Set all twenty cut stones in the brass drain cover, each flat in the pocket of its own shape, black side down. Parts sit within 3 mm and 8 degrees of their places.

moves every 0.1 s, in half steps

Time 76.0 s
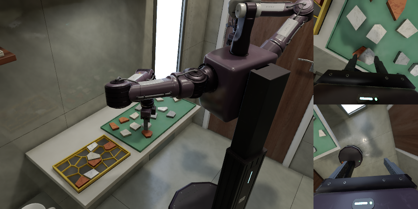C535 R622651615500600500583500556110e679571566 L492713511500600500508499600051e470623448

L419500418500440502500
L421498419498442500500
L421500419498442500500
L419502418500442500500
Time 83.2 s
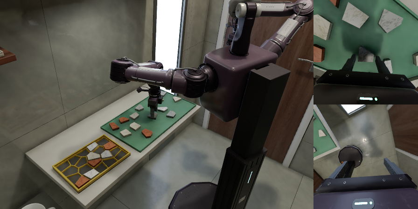C535 R623651615500600500583500556110e679571566 L504720549500600500524500597060e468622491

L500512498
hold
L500500498
L500500498502500500481
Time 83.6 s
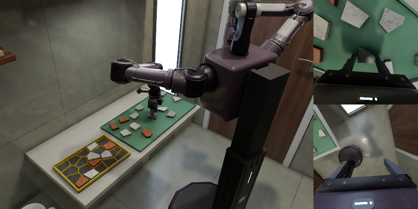C535 R623651615500600500583500556110e679571566 L504721549500600500525500597060e468623492

hold
hold
hold
hold
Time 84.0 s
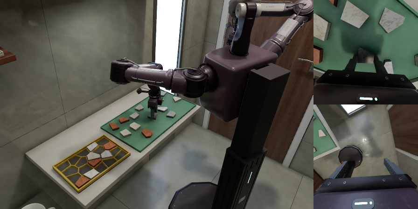C535 R623651615500600500583500556110e679571566 L504721549500600500525500597049e468623491

hold
hold
hold
L500486498
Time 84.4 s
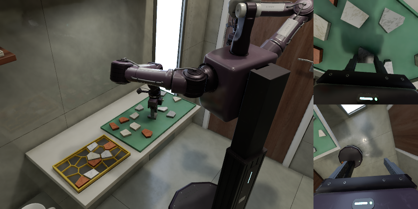C535 R623651615500600500583500556110e679571566 L504721549500600500525500597049e468623491

L499472496
L494468487500502502500
L487470473500504502500
L478476453500508500500
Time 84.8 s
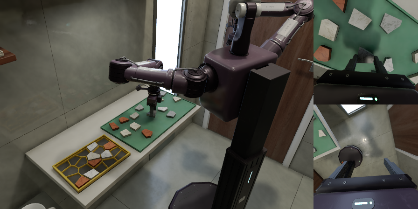C535 R623651616500600500583500556110e679571565 L502715545499600500527500596049e467620487

L467484437500510498500
L458490419500514500500
L450492406500516500500
L445496397498516500500
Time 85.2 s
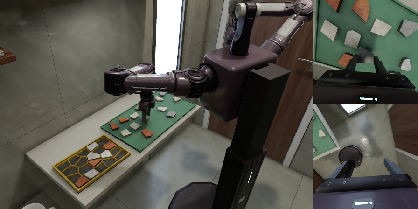C535 R622651615500600500583500557110e679571566 L491713527500600501537499593049e466620465

L444500392498516500500
L445500390500518500500
L443498390500518500500
L442498392500518502500
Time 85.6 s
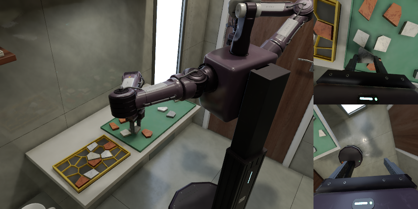C535 R622651615500600500583500556110e679571566 L478713503500600501549499587049e476625436

L445500390500518502500
L444502392500518500500e572502415
L444502392498518500500e562480436
Re499498504 L446504395498518500500e553460455
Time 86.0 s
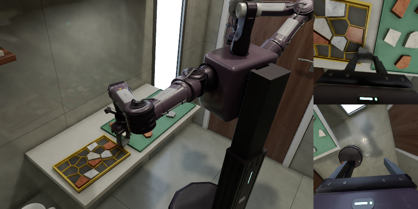C535 R622650615500600500583500556110e679571566 L466713480501600500560499580049e492625416

L448506403500516502500e542452469
L454508415500514502500e530458481
L464508430500512502500
L473508446500510500500
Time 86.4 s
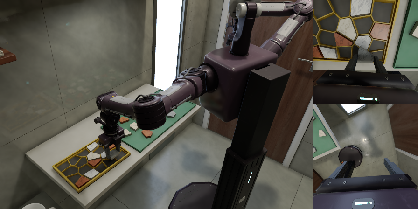C535 R622650615500600500583500556110e679571566 L456716462500600500568500573049e499616411

L482508462500506500500
L490504478500504502500
L496500489
hold
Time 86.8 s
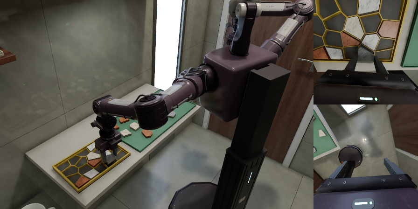C535 R622651615500600500583500556110e679571566 L454717458500600500570500571049e500615410

hold
hold
hold
hold
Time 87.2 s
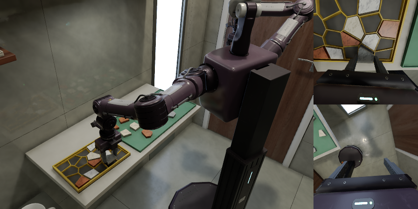C535 R622651615500600500583500556110e679571566 L454717458500600500570500571049e500615410

L504498503
hold
hold
hold
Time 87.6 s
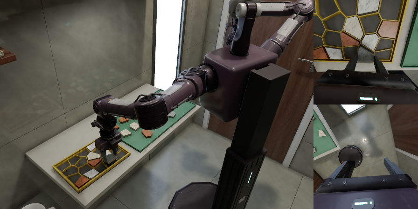C535 R622651615500600500583500556110e679571566 L454717458500600500570500571049e500615410

L502510498
L502520498
L502520500
L502516500
